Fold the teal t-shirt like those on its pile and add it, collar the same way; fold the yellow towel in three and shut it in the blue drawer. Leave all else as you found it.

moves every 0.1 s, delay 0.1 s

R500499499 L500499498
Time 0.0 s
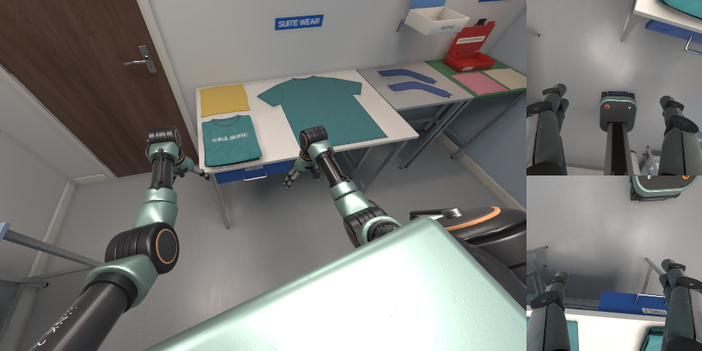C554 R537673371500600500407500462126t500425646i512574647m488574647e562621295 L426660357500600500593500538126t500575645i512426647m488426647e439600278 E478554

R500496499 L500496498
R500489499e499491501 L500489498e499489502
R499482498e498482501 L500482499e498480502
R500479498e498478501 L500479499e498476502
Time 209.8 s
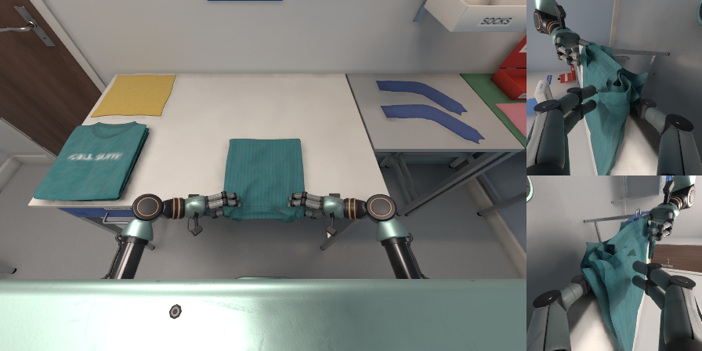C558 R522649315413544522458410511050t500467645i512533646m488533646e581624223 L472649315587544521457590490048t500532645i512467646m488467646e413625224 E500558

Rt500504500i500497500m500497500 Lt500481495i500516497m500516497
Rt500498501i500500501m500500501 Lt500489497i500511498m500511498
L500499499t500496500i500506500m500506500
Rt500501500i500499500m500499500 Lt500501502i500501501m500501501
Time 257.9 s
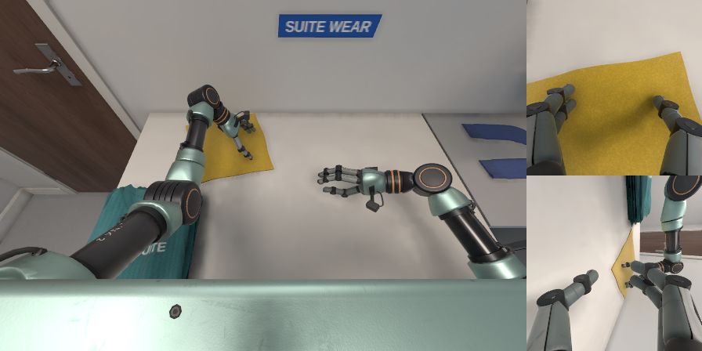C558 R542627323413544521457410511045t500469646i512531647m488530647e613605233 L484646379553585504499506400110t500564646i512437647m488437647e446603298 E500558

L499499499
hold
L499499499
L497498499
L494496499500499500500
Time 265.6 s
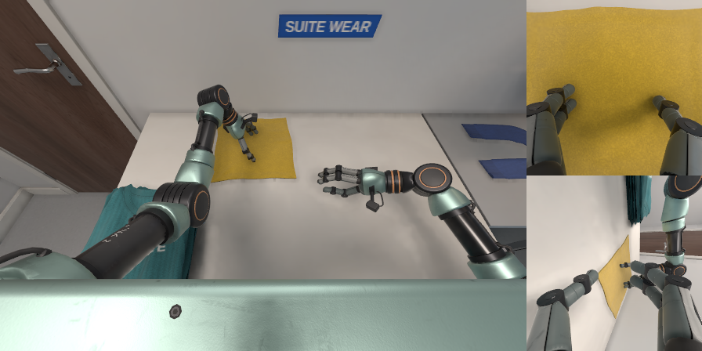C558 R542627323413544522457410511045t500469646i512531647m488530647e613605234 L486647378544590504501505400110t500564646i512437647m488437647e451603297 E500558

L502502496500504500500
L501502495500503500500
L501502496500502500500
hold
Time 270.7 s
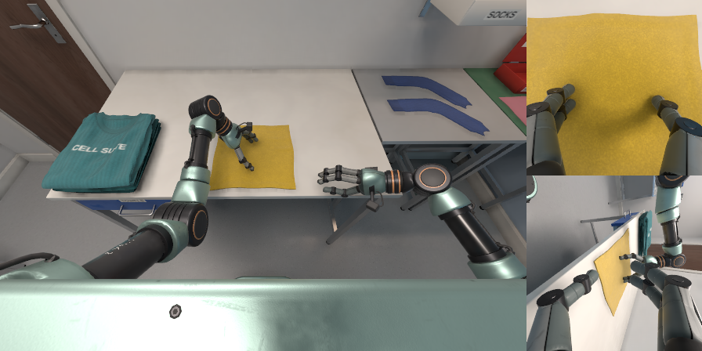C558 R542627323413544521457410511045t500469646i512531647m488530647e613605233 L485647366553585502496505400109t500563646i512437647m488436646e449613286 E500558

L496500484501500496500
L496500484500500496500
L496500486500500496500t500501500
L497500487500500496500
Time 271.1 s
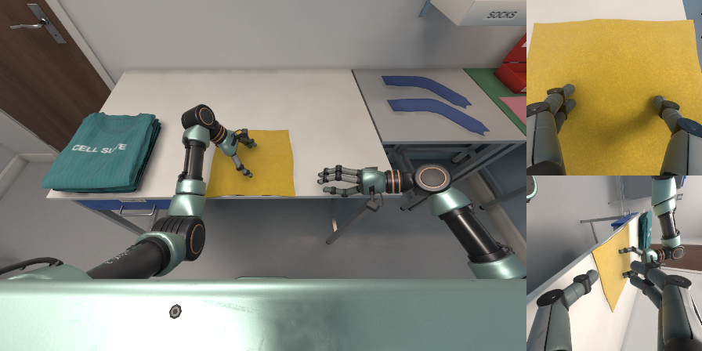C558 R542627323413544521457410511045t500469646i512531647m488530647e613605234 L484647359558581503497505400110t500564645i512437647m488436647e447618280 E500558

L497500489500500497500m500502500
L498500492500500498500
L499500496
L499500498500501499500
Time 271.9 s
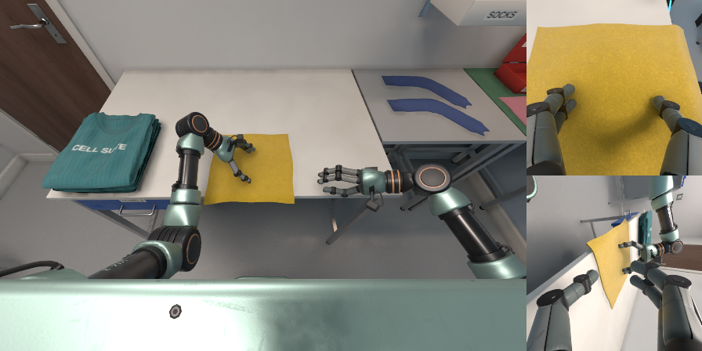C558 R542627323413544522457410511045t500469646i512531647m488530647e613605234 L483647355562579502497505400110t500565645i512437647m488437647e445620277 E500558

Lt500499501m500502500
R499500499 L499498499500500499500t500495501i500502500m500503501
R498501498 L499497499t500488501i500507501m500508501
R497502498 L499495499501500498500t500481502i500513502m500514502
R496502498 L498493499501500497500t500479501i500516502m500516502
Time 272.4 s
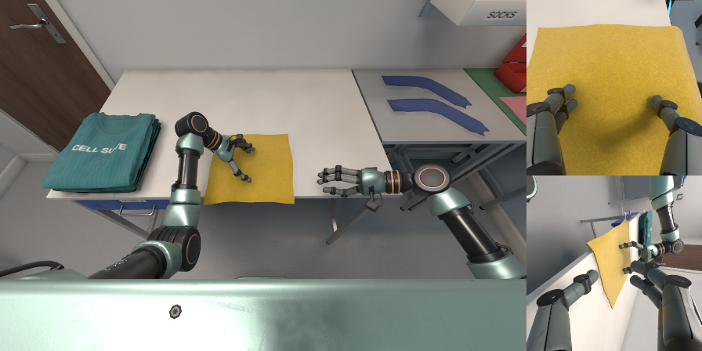C558 R542627323413544521457410511045t500469646i512531647m488530647e613605233 L483647355562578502497505400103t500560646i512439647m488440647e445620277 E500558

R496503498 L497491499500500496500t500484500i500513501m500514501
R496503498 L496491498500500496500t500514498i500494498m500494498
R496503498 L496491498500500496500t500516498i500490498m500489498
R495504498 L495492497500500496500t500513498i500493498m500491498
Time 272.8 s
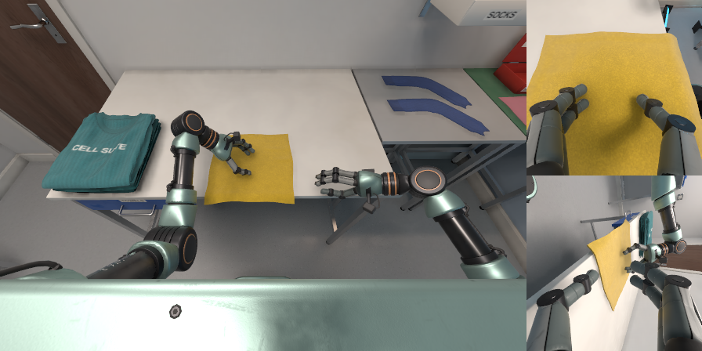C558 R540629322413544521458410511045t500469646i512531647m488530647e611607233 L483644355566575503497506400073t500543647i512453649m488454648e443620277 E500558

R495505497 L493491496502501496500t500502499i500498499
R495504497 L492492495505503497500t500497500i500499500
R495504498 L490493493508505498500t500496500i500499500
R494505498 L487493490510506498500m500501500
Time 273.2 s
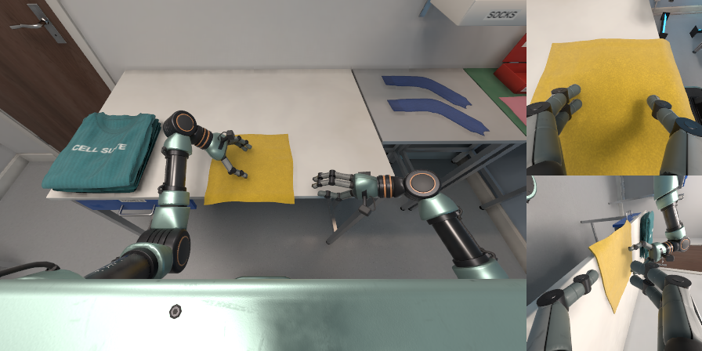C558 R538631322413544521457410511045t500469646i512531647m488530647e607611232 L480640354570571504495511401093t500555646i512445647m488445647e437622274 E500558

R494506498 L482492488511507497500t500498500i500504500m500504500
R494506498 L479492485511507497500t500498500m500505500
R495505498 L477492483511507497500t500498500m500505500
R495506498 L476493481512507497500t500498500i500504500m500504500
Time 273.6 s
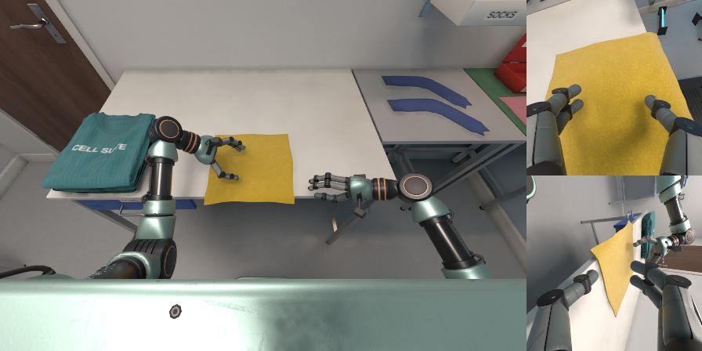C558 R536634321413544522458410510045t500469646i512531647m488530647e603614231 L472637349573568508486527405087t500552646i512447647m488449647e426624267 E500558

R495506499 L474494479513507498500t500498500i500504500m500504500
R494506499 L474494478512508498500t500503500i500504500m500504500
R495506499 L475495479512508497500i500504500m500504500
R495506498 L476497481513508497500i500504500m500504500
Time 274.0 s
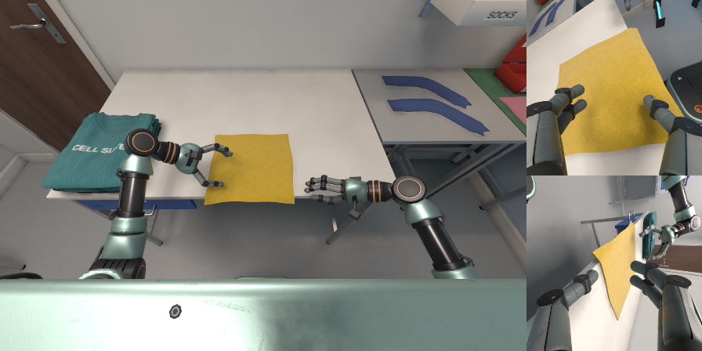C558 R534637321413544522458410511045t500469646i512531647m488530647e599616231 L462634341576564512478543413082t500551646i512451647m488453646e413624259 E500558

R495506499 L479498482514508497500i500504500m500504500
R495507499 L482500483515508498500i500504500m500504500
R496506499 L483503484516508499500i500504500m500504500
R496506499 L484505483517508499500i500505500m500504500
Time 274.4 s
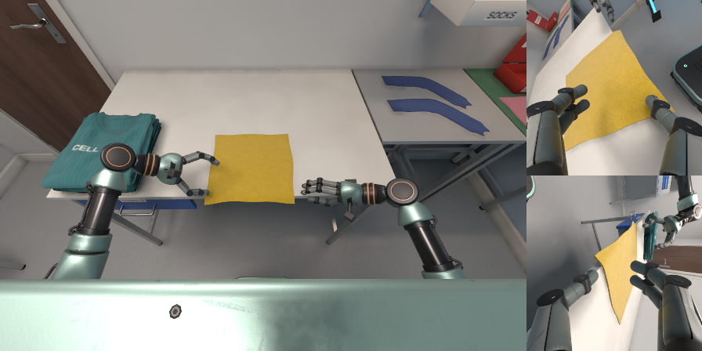C558 R532641321413544522458410511045t500469646i512531647m488530647e594619230 L452634333580558516469563429080t500554646i512456647m488458646e392617245 E500558

R496506499 L484507483517508499500i500505500m500504500
R496506499i500499500 L484509484517509500500t500496500i500500499m500501500
R497506499 L486511485516508500500t500489500i500504500m500504500
R497506499 L488512486516508499500t500492500i500504500
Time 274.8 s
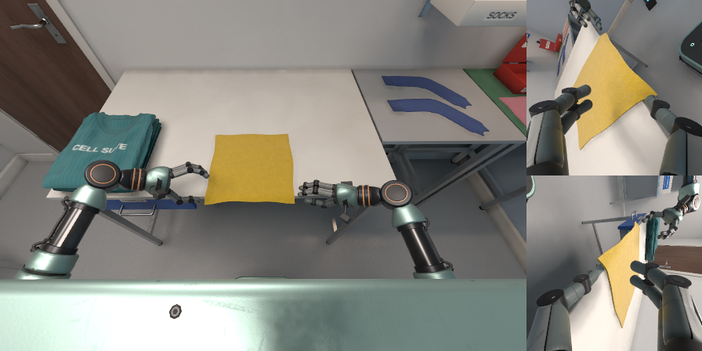C558 R530643321413544521457410510045t500469646i512531647m488530647e592621230 L446637327583553519462577449076t500553646i512460647m488461646e384610238 E500558

R497505499 L490512488516508499500t500487500i500505500m500504500
R497505500 L491511490516508500500t500497500i500501500m500501500
R498505500 L494510493515507500500t500494499i500506499m500506499
R498505500 L497509496514507500500t500497500i500504500m500504500
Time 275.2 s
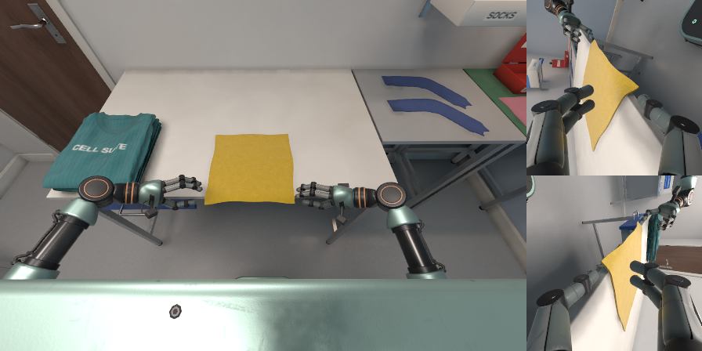C558 R529646321413544522458410510044t500469646i512530647m488530647e588623230 L441643322586547522458588477060t500541646i512463647m488464647e379605231 E500558

R498504500 L499509497510505500500t500495500i500505500m500505500
R498503500 L501508499t500495500i500504500
R498503500 L502507499t500495500
R499503501 L503506500t500495500
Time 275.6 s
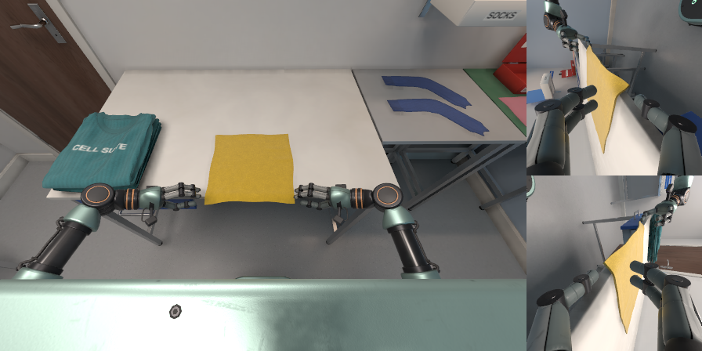C558 R528648322413544521457410511044t500469646i512530647m488530647e586623230 L441646321587544522458590489051t500537646i512468646m488469646e381607230 E500558

R499503501 L504506501t500497500i500502500m500502500
R499503500 L504505501t500491498i500507499m500507499
R499502500 L504504501t500496499i500503500m500503500
R500502500 L503504501t500500501i500498500m500498500
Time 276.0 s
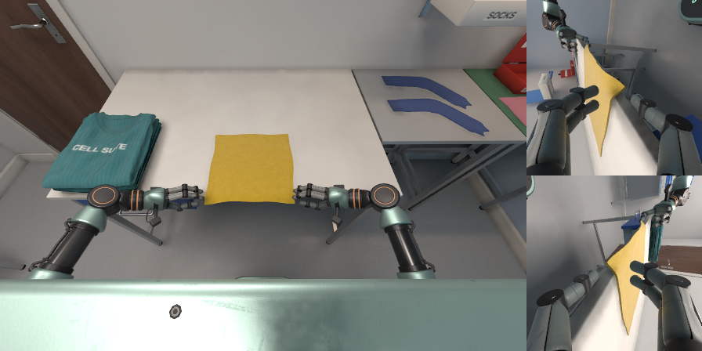C558 R527650322413544521457410511044t500469646i512530647m488530647e584624230 L442650322587544522458590489039t500529645i512473646m488473646e385611231 E500558

R500501500 L502502501t500503501i500496501
L501500500
hold
hold
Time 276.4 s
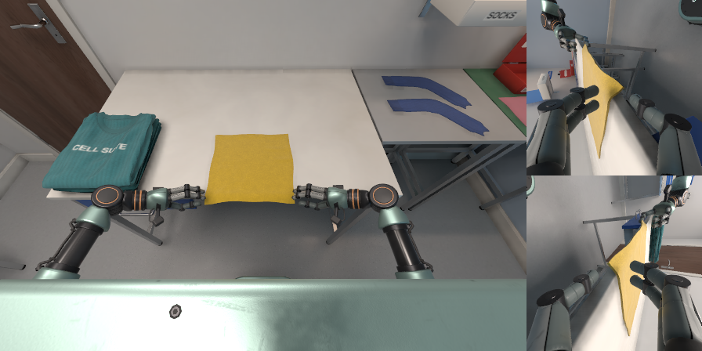C558 R527650322413544521457410511044t500469646i512530647m488530647e583625231 L443651322587544522458590489044t500531646i512470647m488470646e386612231 E500558

R498499499 L503499499
R495499499 L506499500
R492499500 L508499500
R491499500 L510499500
R490499500 L511499500
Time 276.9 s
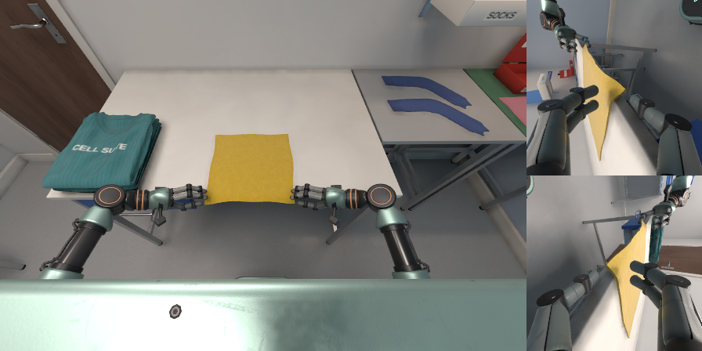C558 R524650323413544521457410511044t500469646i512530647m488530647e580626231 L446651322587544522457590489044t500531645i512470647m488470646e389614231 E500558

R489499500 L512499501
R489499501 L512499501
R491499500 L511499500
R492499500 L509499500
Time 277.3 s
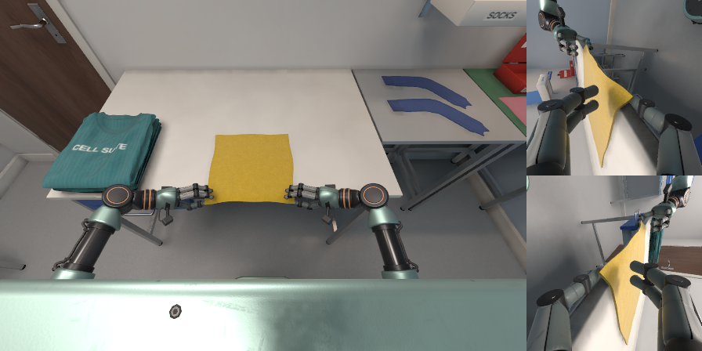C558 R520650323413544522457410511044t500469646i512530647m488530647e575627231 L450651323587544522458590489044t500531645i512470647m488470646e392616231 E500558

R494500499 L506499500
L504499499501501500500
hold
hold
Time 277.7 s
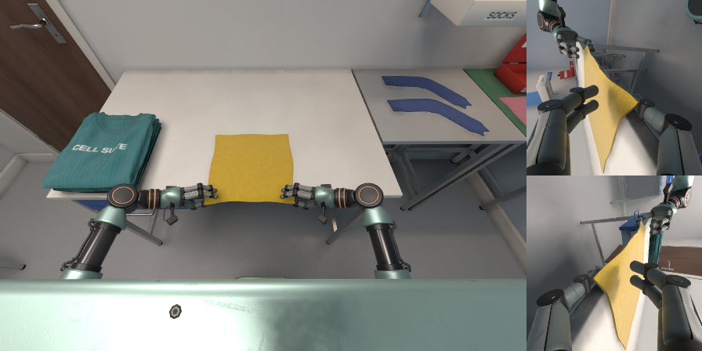C558 R517650323413544522457410511044t500469646i512530647m488530647e572628231 L453651323587544522458590490044t500531645i512470647m488470646e395618232 E500558

Rt500501500i500499500m500499500 Lt500498500i500502500m500502501
Rt500505499i500496499m500496499 Lt500496499i500503499m500502500
Rt500502500i500498500m500498500 Lt500498500i500502500m500502500
Rt500505499i500496499m500496499 Lt500496499i500504499m500503499
Rt500500501i500501500m500499500 Lt500498500i500502500m500503500
Rt500504499i500497499m500497499 Lt500497500i500502500
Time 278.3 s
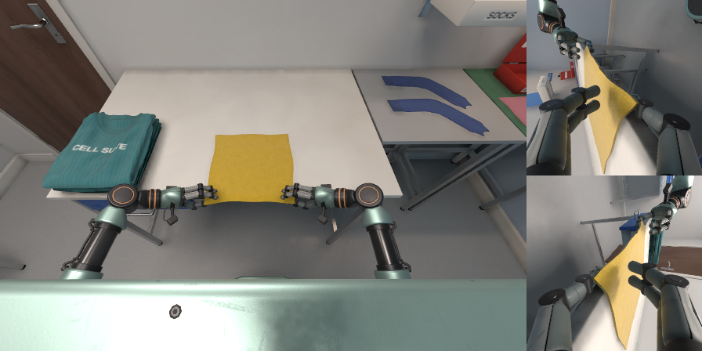C558 R517650323413544521457410511037t500473646i512527646m488527646e572628231 L453651323587544522457590490036t500527645i512474646m488474646e395618232 E500558

Rt500500501i500501500m500500501 Lt500500501
Rt500505499i500496500m500496500 Lt500496500i500503500m500503500
Rt500502500i500498500m500498500 Lt500498500i500502500
Rt500503499 Lt500497499i500502500
Rt500506499i500496500m500495499 Lt500498500i500502500m500502500
R500499499t500500501i500501500m500500501 Lt500498500
Rt500504499i500497499m500497499 Lt500494499i500505499m500505499
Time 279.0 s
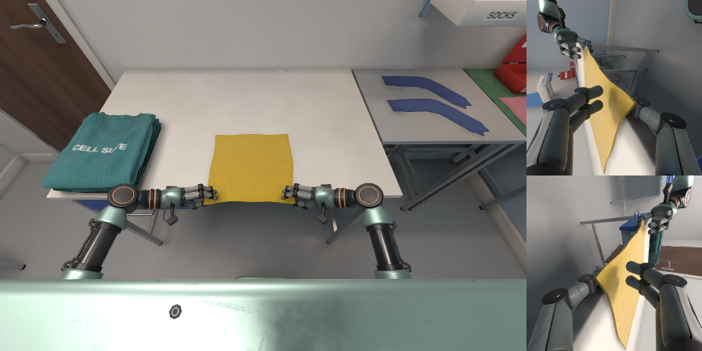C558 R518650323413544521457410511027t500479645i512523646m488522646e572628231 L453651323587544522457590490029t500523645i512477646m488477646e395618232 E500558

Rt500499501i500498501m500499501 Lt500499500i500501500m500501500
Rt500503499i500498500m500497499 Lt500495499i500504499m500504499
Rt500501501i500499501m500498501 Lt500501501i500499501m500499501
Rt500502500i500499500m500498500 Lt500496500i500503500m500503500
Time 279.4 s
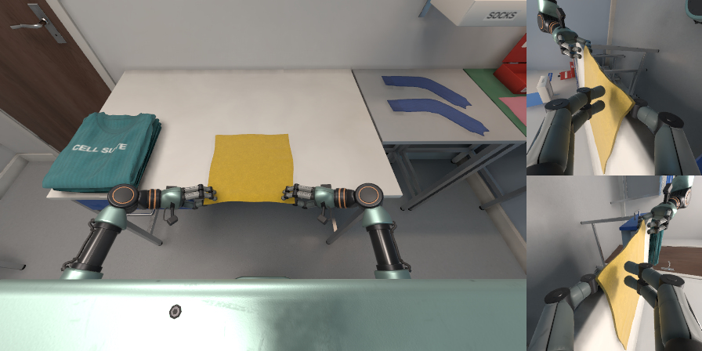C558 R517650323413544521457410511024t500480645i512521646m488521646e572628231 L453651323587544522457590490022t500519644i512480646m488480646e395618232 E500558

Rt500506498i500495499m500495499 Lt500501501i500501501m500501501
Rt500499500i500498500m500499500 Lt500498500i500502500m500502500
Rt500503499i500498499m500497499 Lt500500501i500502500m500502500
R500499499t500499502i500498501m500499501 Lt500496499i500503499m500503499
Rt500502500i500499500m500498500 Lt500500501i500502500m500502500
Rt500506498i500495499m500495499 Lt500501500
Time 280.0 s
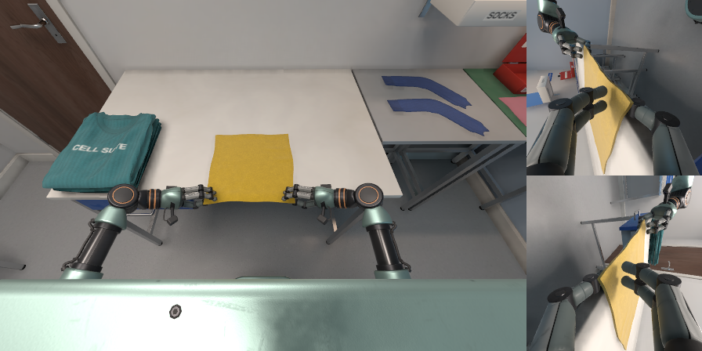C558 R517650323413544521457410511017t500483645i512518646m488517646e572628231 L453651323587544522457590490016t500516645i512483646m488483646e395618232 E500558

Rt500499500i500499500m500500501
Rt500500501i500498501m500499501 Lt500499500i500502500m500502500
Rt500500501i500500501m500499500 Lt500496499
Rt500500501i500498501m500499500 Lt500498500
Ri500499500 Lt500496498i500503499m500503499
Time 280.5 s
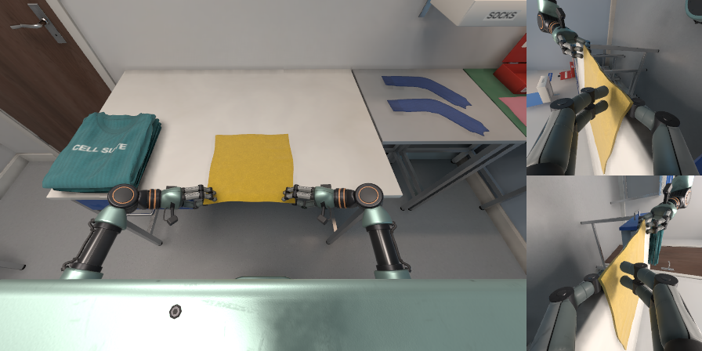C558 R517650323413544521457410511014t500484645i512516647m488515647e572628231 L453651323587544522457590490015t500517645i512485646m488484646e395618232 E500558

Rt500502500i500497500m500498500 Lt500498500i500502500m500502500
Rt500504499i500497499m500497499 Li500501500m500501500
Rt500502500i500498500m500498500 L501498499t500495499i500503499m500503499
Rt500504499i500496499m500496499 Lt500500501i500501501m500501501
Rt500499500i500499500m500500501 L500499499t500497499i500502499m500502499
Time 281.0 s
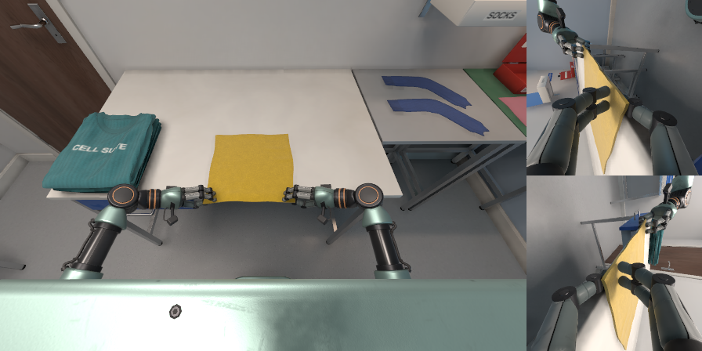C558 R517650323413544521457410511008t500487645i512513646m488513646e572628231 L453650323587544522458590490009t500513645i512487646m488487646e395618232 E500558

Rt500501500i500498500m500498500 Lt500500501i500501501m500501501
Rt500502499i500498499m500498499 Lt500498500i500501500m500501500
R500499499t500508497i500494498m500494497 Lt500494498i500504499m500504499
Rt500512495i500491496m500491496 Lt500489495i500509497m500509497
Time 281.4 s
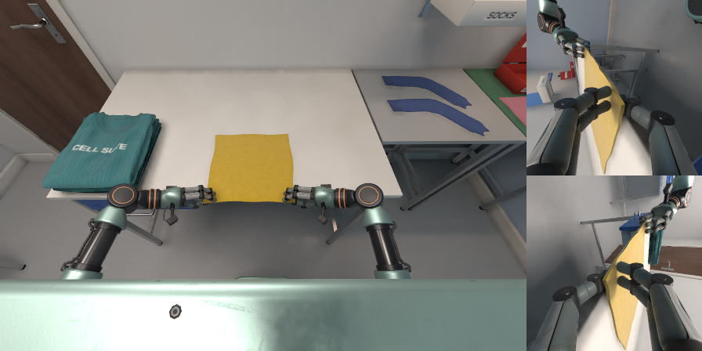C558 R517650323413544521457410511005t500488645i512511646m488511646e572628231 L453650323587544522457590490006t500511645i512488646m488488646e395618231 E500558

Lt500489495
Li500507497m500508497
Ri500494498
Li500507497
hold
hold
Rm500493498
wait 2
R501497500498502501500t500508496 L500498499497499500500
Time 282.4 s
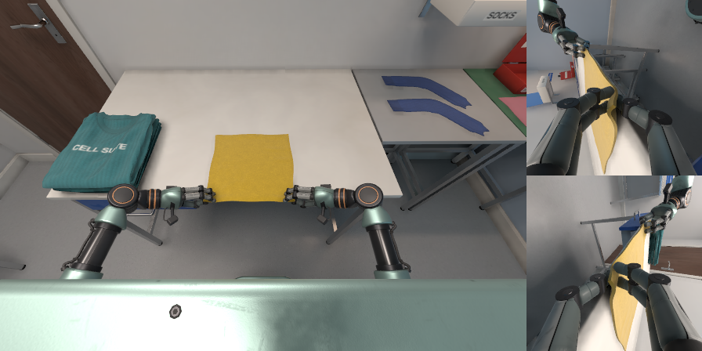C558 R517650323413544521457410511000t500493643i512507645m488508645e572628231 L453650323587544522458590490000t500507643i512492645m488491646e395618232 E500558

R500496500495503501500m500493497 L500496499495498499500
R500495500494503501500 L500495500494497499500
R500494500493503502500 L500494500493496498500
R501494500492503502500 L500494500492496498500
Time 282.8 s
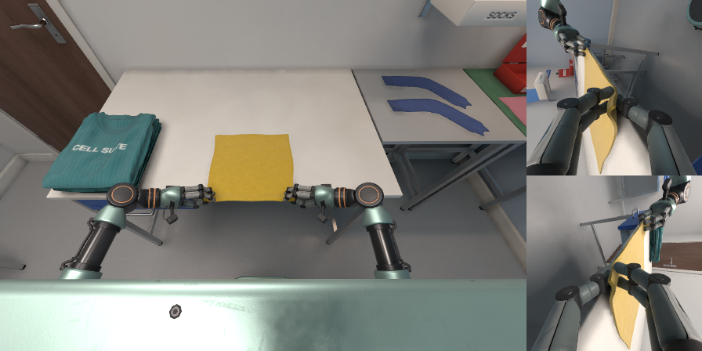C558 R517649323413544522459410517000t500493643i512507645m488508645e572628231 L453649323587544521459590483000t500507643i512492645m488491646e395618232 E500558

R501494500492503502500 L500494500492496498500
R501494501491504502500 L501494501491496498500
R500493501490505503500 L501493501490496498500
R500493502490505503500 L500493501490496498500
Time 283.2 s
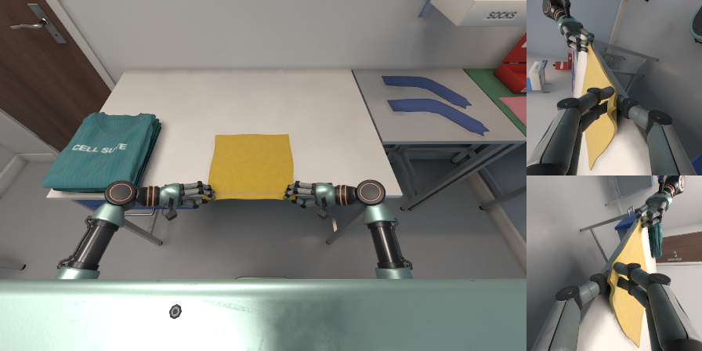C558 R517647324413544521464413533000t500493643i512507645m488508645e573628233 L453647324587544521464587468000t500507643i512493645m488491646e394617233 E500558

R500492502489505503500 L500492502489495497500
R501492502488505503500 L500492502488495497500
R501493502488505503500 L500493502488495497500
R500493502487506503500 L500493503487494497500
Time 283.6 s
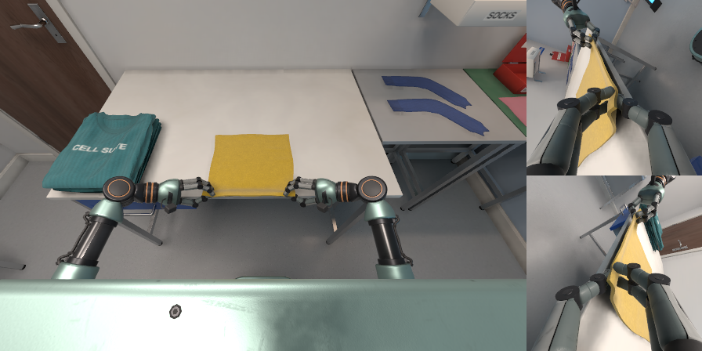C558 R517644325412544520471418550000t500493643i512506645m488508645e573628235 L453644325587544519470581450000t500507643i512493645m488491646e393617235 E500558

R500493503486506503500 L500493503486494497500m500508497
R500493504486506503500 L500492503486494497500i500506498
R501493504485506503500 L500493503485494497500
R501492504485506503500 L500493504485493497500
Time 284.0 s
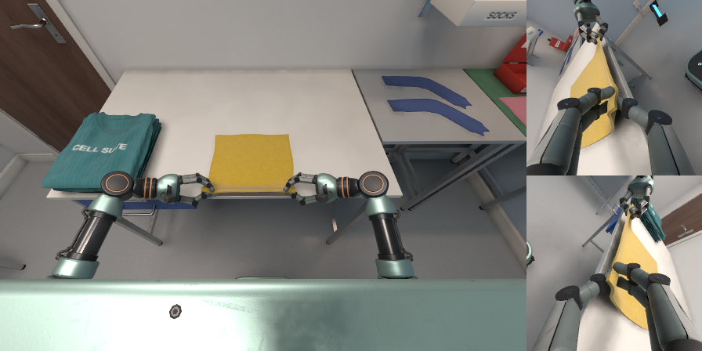C558 R517641327412544519480430568000t500493643i512506645m488508645e573628238 L453641326588544518479570432000t500507643i512493645m488491646e393617237 E500558

R501492505484506503500 L500492505484493497500
R501493506484506502500 L500492506484494497500
R500492507484506503500 L500492507484494497500t500491496
R500493507484507503500 L500493507484493497500
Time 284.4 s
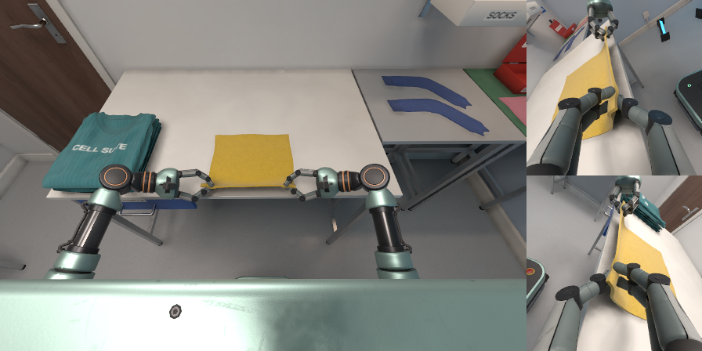C558 R517638329412544516488445583000t500493643i512506645m488508645e573628242 L453639329588545516488554417000t500507643i512493645m488491646e393617240 E500558

R501493507483507503500i500495498 L500494507484493497500
R501494507483507503500 L500494507483493497500
R501495508483507503500 L500495508482493497500
R500497508483507502500 L500497509483493497500
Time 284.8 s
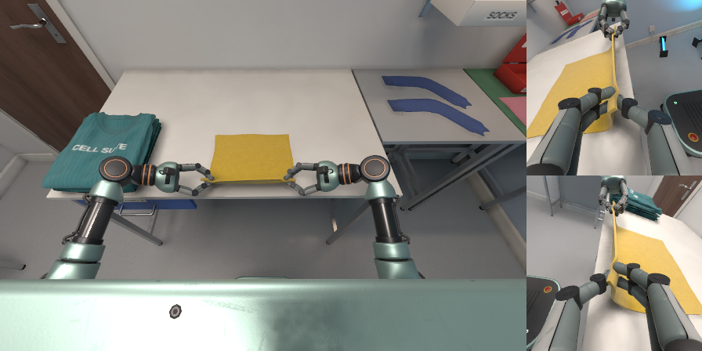C558 R517636332411544514499468595000t500493643i512506645m488508645e573628246 L453636332588544514499532405000t500506643i512493645m488491646e395618245 E500558

R500498509482507502500i500495498 L500497509483493498500
R501499509482507502500 L500498508483493499500
R501499509483506501500 L500498509483493499500
R501499509483506500500 L500499510482494499500
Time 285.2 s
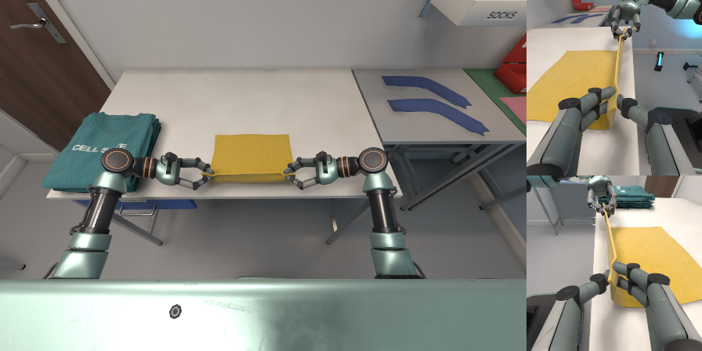C558 R517635336411544512511495599000t500493643i512506645m488508645e571627252 L453635336588545512510506401000t500506643i512494645m488491646e398619250 E500558

R500498510483507500500 L500499511482494499500
R500499511483507501500 L500499511483493499500
R501499511483506501500 L500499510483493500500
R501499511482506501500 L500499510483494500500
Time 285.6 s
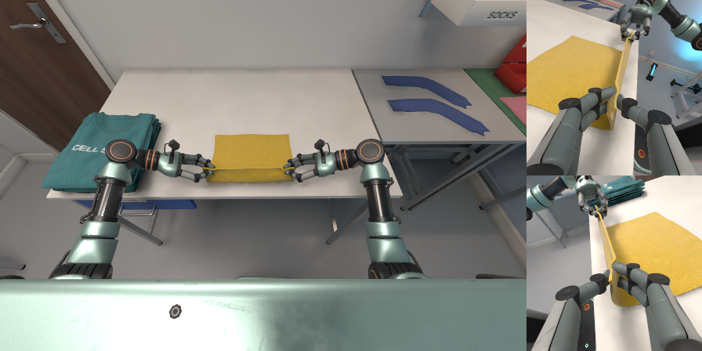C558 R517635342412546508521523595000t500493643i512506645m488508645e569626260 L453635341588546508521476405000t500506643i512494645m488491646e402619259 E500558

R501499511483506500500 L500499511483494499500
R501499510484506500500 L500499510483494499500
R500499509483506500500 L500499510484494500500
R500499509484507500500 L500499510484493501500
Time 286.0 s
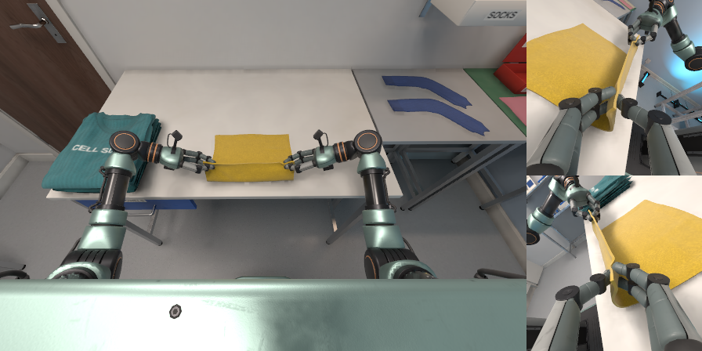C558 R517635346412547504528544585000t500493643i512506645m488508645e568624265 L453635346588547504528455415000t500506643i512494645m488491646e405619264 E500558

R501500510485507499500 L500500509485493501500
R501502509485506499500 L500501509485494501500i500505498
R500502509485506499500 L500502509485494501500
R500503509486506499500 L500503509486494501500
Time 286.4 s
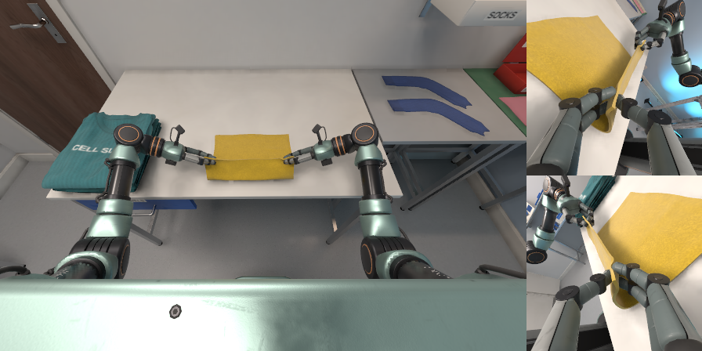C558 R517636350412548501535563569000t500493643i512505645m488508645e567622271 L453636350588548501536437431000t500506643i512494645m488491646e408618271 E500558

R501503509486506498500 L500504509486494501500
R501504508487505498500 L500503508487495501500
R500504508487505499500 L500504508487495502500
R500504507487505499500 L499504507487495502500
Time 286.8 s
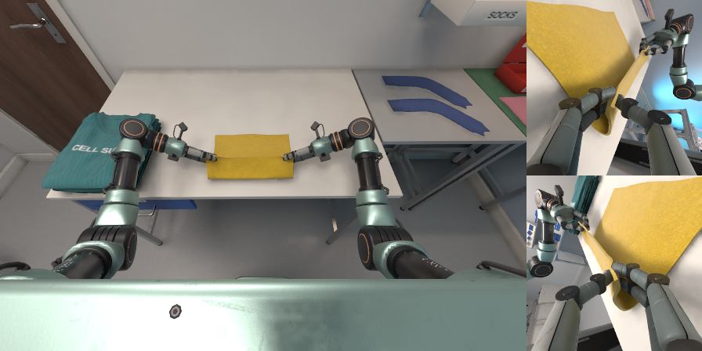C558 R517638355413550498542577548000t500493643i512505645m488508645e565619278 L453638355587550498542423452000t500506643i512494645m488491646e411615278 E500558

R501504507488505499500 L500503507488495501500
R501504506489505499500 L500503506489495501500
R501503506490505498500 L500504506490495502500
R501504505491505498500 L500504505491495502500
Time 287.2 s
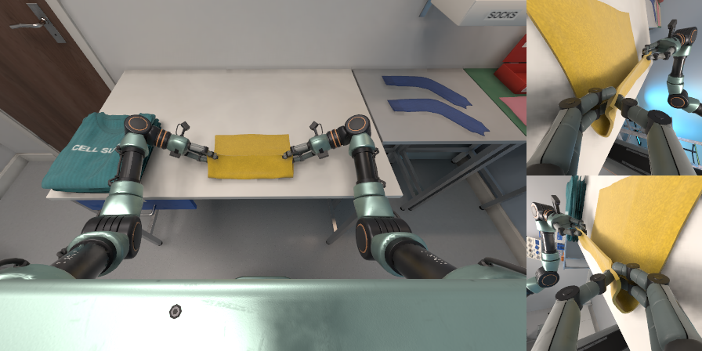C558 R517640358413550495546583533000t500493643i512505645m488508645e564617281 L453640358586550495546418467000t500506643i512494645m488491646e413613281 E500558

R500504505491505498500 L500504505491495502500
R500504505492504498500 L500504504492496502500
R501504504493504498500 L500503504493496502500
R501503503493504498500 L500504504493496502500
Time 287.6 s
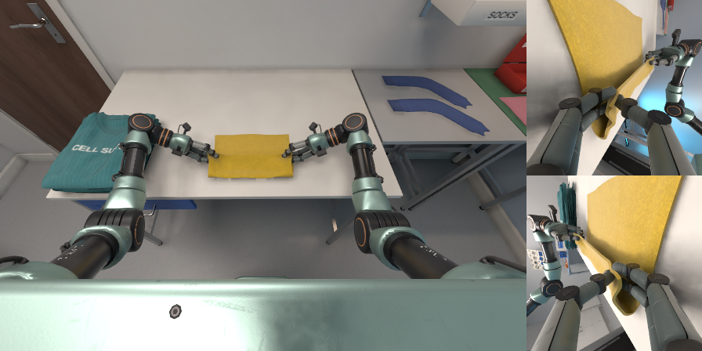C558 R517643361415552494550585516000t500493643i512505645m488508645e563614284 L453643360585552494551415483000t500506643i512494645m488491646e415611285 E500558

R500503503493503499500 L500503503494497501500
R500503503495502499500 L499502502495497501500
R500502502496502499500 L499502502495497501500
L500501501
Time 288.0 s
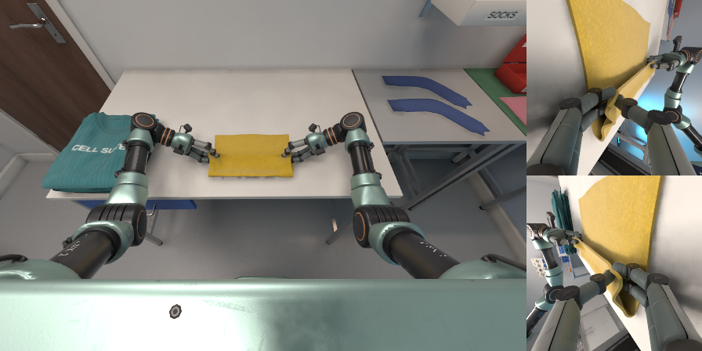C558 R517645362415553493552585506000t500493643i512505645m488508645e563613287 L453645362584553493553415494000t500506643i512494645m488491646e416610287 E500558

R501499499499501500500
hold
Lm500508497
Rt500508497
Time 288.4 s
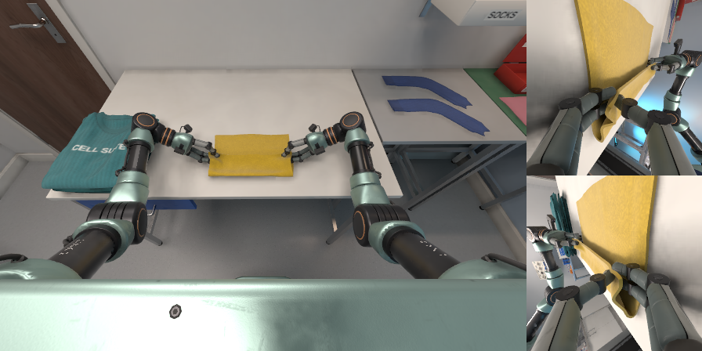C558 R517645363415553493552585504000t500493643i512505645m488508645e563613287 L453645362584553493553415496000t500506643i512494645m488491646e416610288 E500558

R499498500t500505498i500498499m500495498 L501497499t500495498i500503499m500506498
R498497500t500498501i500504501m500501500 L503496500t500503501i500497501m500500499
R497496500t500493502i500507502m500505501 L503496500t500508502i500493502m500496501
R498496500t500491502i500508501m500507501 L503496500t500509502i500492502m500495501
R498497500t500491501i500508501m500508501 Lt500510501i500491501m500493501
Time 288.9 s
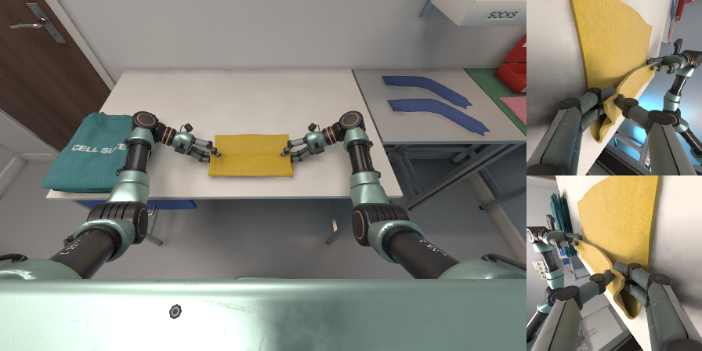C558 R517644363415553493552585504001t500491644i512509646m488509646e562613287 L454644363584553493553415496001t500509644i512492646m488490646e416610288 E500558

R499497499t500495501m500505501 L501497500t500505500i500495500m500496500
Rt500496500i500505500m500505500 L501497500t500505500i500495500m500495500
R500498499t500496500i500505500m500505500 Li500496500m500496500
Rt500496500 Lt500504500i500496500m500495500
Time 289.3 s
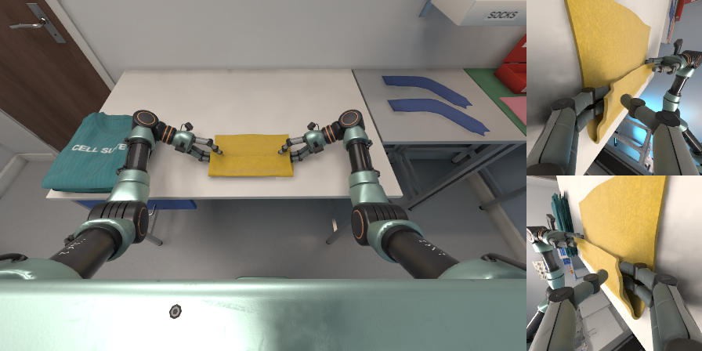C558 R516643363415553493552585504017t500482646i512517646m488517646e562613287 L454643363584553493553415496018t500518645i512483647m488484646e417609288 E500558

R501499500i500504500 Lm500497500
Rm500503500
Ri500503501 L500499499
R503500499i500503501m500503501 L498499499
